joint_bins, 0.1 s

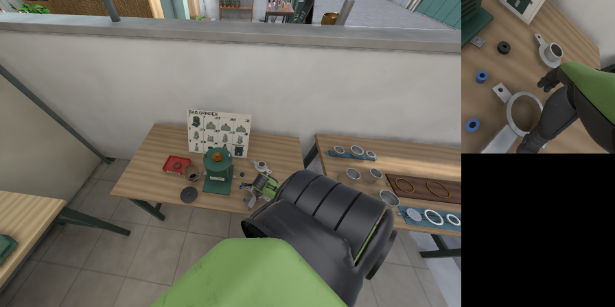R joints -22 29 93 -62 65, 279 -401 72, -19 8 -98, 56 -81 -18, 96, tips 15 -11 123, 24 105 124, 7 105 126, -10 40 66. Torso joints 887. Base. Head -40 53. Camera 106 -48 893, 46 -38 -80, -64 -77 0

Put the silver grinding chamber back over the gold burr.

128 128 128 129 127 255 128 128 128 128 128 128 128 128 128 128 128 128 128 128 128 128 128 128
